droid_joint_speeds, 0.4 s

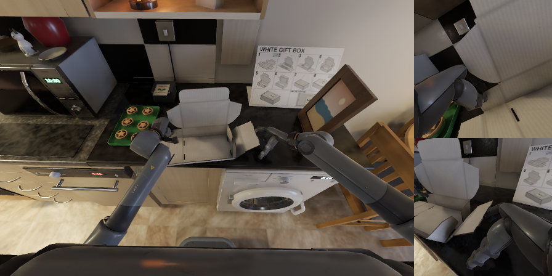R joints 0 62 -20 117 79 -36 21, 511 -207 49, -6 61 -79, 98 20 8, 96, tips 17 -12 122, 29 105 124, 6 105 124, -13 40 66. L joints -2 19 -23 115 -10 -52 48, 574 167 55, 37 -20 -91, -93 -18 -34, 0, tips 15 -43 121, 24 -56 126, 6 -56 125, -14 -43 56. Torso joints 757. Base. Head 1 52. Camera 124 1 590, 61 1 -79, 1 -100 0

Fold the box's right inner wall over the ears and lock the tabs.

[-0.59, -0.39, 0.14, 0.36, -1.68, 0.17, 0.67, 0.00, 0.000, 0.000, 0.000, 0.000, 0.000, 0.000, 0.000, 0.000, 0.000, 0.000, 0.000, 0.000, 0.00, 0.00, 0.00, 0.00, 0.00, 0.00, 0.00, 1.00, 0.000, 0.000, 0.000, 0.000, 0.000, 0.000, 0.000, 0.000, 0.000, 0.000, 0.000, 0.000, 0.000, 0.000, 0.000, 0.000, 0.00, 0.00]
